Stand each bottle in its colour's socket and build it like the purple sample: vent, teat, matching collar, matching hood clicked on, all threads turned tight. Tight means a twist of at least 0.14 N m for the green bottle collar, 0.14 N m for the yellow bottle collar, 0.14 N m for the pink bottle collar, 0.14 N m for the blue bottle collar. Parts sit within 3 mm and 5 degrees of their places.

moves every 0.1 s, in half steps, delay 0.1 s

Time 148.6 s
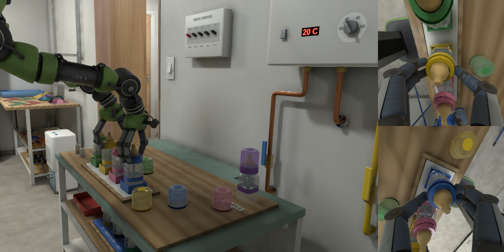C510 R459567479493599486457485411048t500467645i512533647m488532647e389485422 L431567519494600497591507541047t500532645i512466647m488469646e335485517

R501470498t500497500i500503500m500503500 L496468501t500503500i500497500m500497500
R498444499t500500499i500500499m500500499 L496440501t500500499i500500499m500500499
R497414497500498500500t500494500i500506500m500507500 L496414499500488500500t500506500i500494500m500493500
R502394494502492501500 L498402499500470500500t500507500i500495500m500493500
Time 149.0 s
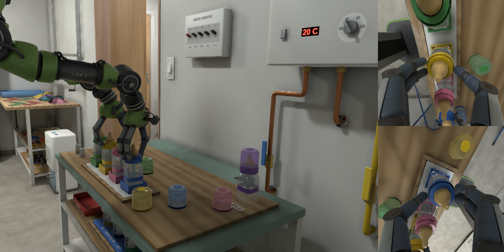C510 R459562479493599486457485411052t500465645i512535646m488534646e387485421 L431561520494600497591507541051t500534645i512464646m488467646e333485518

R529398478504474499500 L504418501500434500500
R560416461508454496500 L512442502500400500500t500504501m500496500
R588442448510440497500 L520464505502376501500
R604464438511434498500 L525476507502364501500
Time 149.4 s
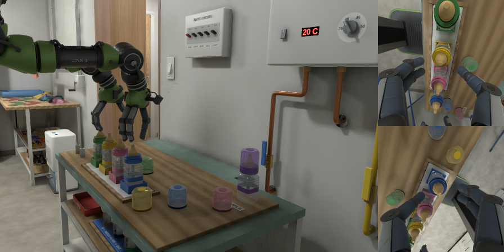C510 R465546475496599488471487405064t500459645i512540646m488540647e388485423 L431549520495600494570508571064t500541645i512460647m488460646e338485517

R609482434513434498500 L530482506504360499500
R610494432513434498500 L532484507504360499500
R604504437513436500500 L532486507504360499500
R592510441511442499500 L537488509503360499500
